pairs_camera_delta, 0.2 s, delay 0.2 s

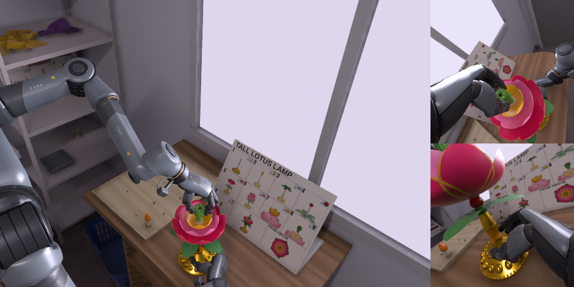R -48 368 1157, -62 -10 78, 69 -55 48, 48, tips 22 17 124, 26 77 124, 6 85 125, -13 41 61. L -50 199 1047, -5 79 61, -99 1 -10, 26, tips 16 -27 123, 26 -70 124, 6 -70 124, -13 -41 58. Base. Camera 1034, 5 -80 -60

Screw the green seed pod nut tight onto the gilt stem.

R: position x=-1 y=+9 z=+6 rotation rx=-1.3 ry=-0.4 rz=+0.4 grip=-15 thumb thumb_x=-5 thumb_y=+4 thumb_z=-1 index index_x=+0 index_y=+0 index_z=+0 middle middle_x=+0 middle_y=-8 middle_z=+0 ring ring_x=+0 ring_y=+0 ring_z=+0 | L: position x=+1 y=+2 z=+2 rotation rx=-1.7 ry=+29.6 rz=+22.7 grip=+1 thumb thumb_x=+0 thumb_y=+1 thumb_z=+0 index index_x=+0 index_y=-1 index_z=+0 middle middle_x=+0 middle_y=-1 middle_z=+0 ring ring_x=+0 ring_y=+0 ring_z=+1 | base forward=+0 left=+0 turn_left=+0.0
